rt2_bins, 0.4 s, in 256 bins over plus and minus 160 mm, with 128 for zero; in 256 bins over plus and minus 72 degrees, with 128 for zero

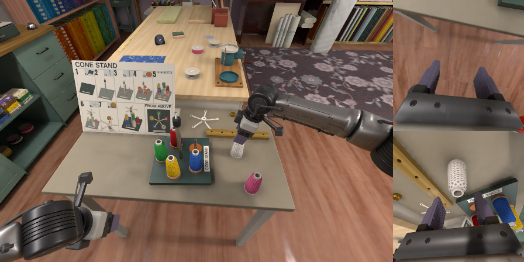R 587 -332 122, 13 16 -98, -78 62 0, 57. L 455 165 99, 30 -13 -95, -41 -91 -1, 66. Base. Head -20 47. Camera 235 -27 605, 64 -23 -73, -34 -94 0

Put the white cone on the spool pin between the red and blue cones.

0 127 128 128 128 128 127 101 128 128 128 128 128 128 75 128 128 128 128 128
